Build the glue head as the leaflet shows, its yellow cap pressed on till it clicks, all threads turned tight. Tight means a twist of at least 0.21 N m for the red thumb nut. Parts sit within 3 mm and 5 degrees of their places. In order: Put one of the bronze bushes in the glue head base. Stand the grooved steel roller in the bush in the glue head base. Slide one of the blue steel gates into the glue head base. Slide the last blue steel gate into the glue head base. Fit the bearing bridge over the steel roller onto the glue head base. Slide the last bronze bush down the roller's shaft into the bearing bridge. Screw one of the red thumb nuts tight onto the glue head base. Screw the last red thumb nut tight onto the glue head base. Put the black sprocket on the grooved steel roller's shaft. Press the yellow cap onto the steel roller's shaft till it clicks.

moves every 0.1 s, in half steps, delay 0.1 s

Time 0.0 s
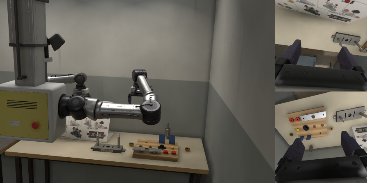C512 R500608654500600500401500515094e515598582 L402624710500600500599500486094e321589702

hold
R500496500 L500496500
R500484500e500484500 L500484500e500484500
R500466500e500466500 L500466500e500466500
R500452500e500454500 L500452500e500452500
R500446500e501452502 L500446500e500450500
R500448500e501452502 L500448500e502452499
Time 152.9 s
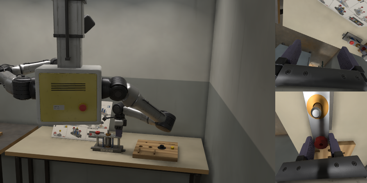C512 R470665676500600500502500600038e540626634 L363599701500600500599500511094e294568660

R500498500500392500500
R501498502500386500500
R500500500501386502500
R500500500500386500500
R500500500500386500500
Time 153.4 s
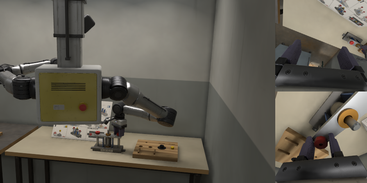C512 R470665676500600500424500565038e543620638 L363599701500600500599500511094e294568660

R500500500500386500500
R500500500500386500500
R500500500500386500500
R500500500500386500500
R500500500500386500500
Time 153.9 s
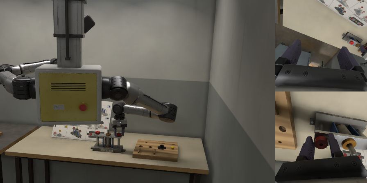C512 R470665676500600500405500469038e544615642 L363599701500600500599500511094e294568660

R500498500500386500500
R500500500500388500500e504476516
R500500500500388500500
R500500500500386500500
R500498500500386500500
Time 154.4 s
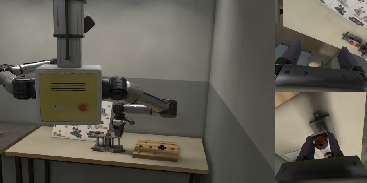C512 R470665676500600500475500403038e545609645 L363599702500600500599500511094e294568660

R500500500500386500500
R500500500500386500500
R500500500500386500500
R500500500500386500500
R500500500500386500500
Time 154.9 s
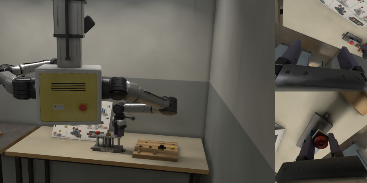C512 R470665676500600500569500427038e545606648 L363599702500600500599500511094e294568660

R500500500500386500500
R500500500500386500500
R500500500500386500500
R500500500500386500500
R500500500500388500500
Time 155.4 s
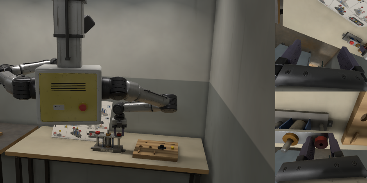C512 R470665676500600500598500520038e545602650 L363599702500600500599500511094e294568660

R500500500500394500500
R500500500500430500500
hold
hold
hold
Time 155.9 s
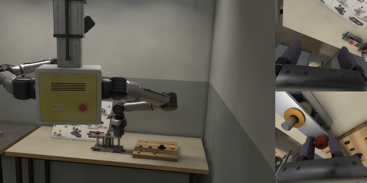C512 R470665676500600500561500579038e545600651 L363599702500600500599500511094e294568660

R500500500500500500482
hold
hold
hold
hold
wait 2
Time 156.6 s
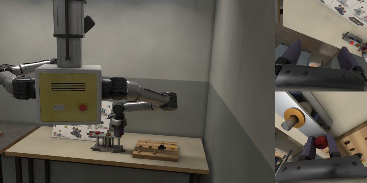C512 R470665676500600500561500579031e545600651 L363599702500600500599500511094e294568660

hold
R500500500500524500500e501496502
R500500500501568502500
R500500500500602500500
R500500500500614500500
R500500500500614500500
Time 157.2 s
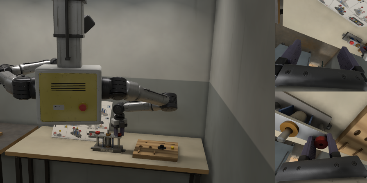C512 R470665676500600501592500539031e545601650 L363599701500600500599500511094e294568660

R500500500500614500500
R500500500500614500500
R500500500500616500500
R500500500501614502500
R500500500500614500500
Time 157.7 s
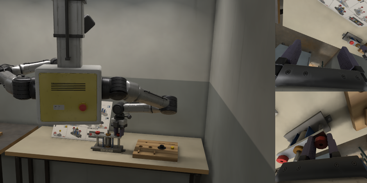C512 R470666676501600500582500443031e545605648 L363599701500600500599500511094e294568660

R500500500500614500500e499510494
R500500500500614500500
R500500500500616500500
R500500500500616500500
R500500500500614500500
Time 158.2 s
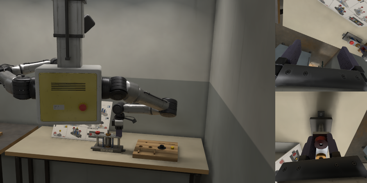C512 R470666676501600500494500400031e545609646 L363599701500600500599500511094e294568660

R500500500500614500500
R500500500500614500500
R500500500500616500500
R500500500500616500500e498514492
R500500500500614500500
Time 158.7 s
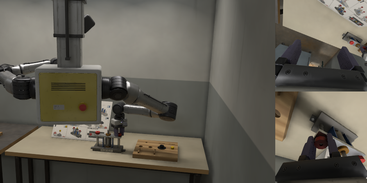C512 R470666676500600499412500452031e544613643 L363599701500600500599500511094e294568660

R500500500500614500500
R500500500500614500500
R500500500500614500500
R500500500500614500500
R500500500500616500500
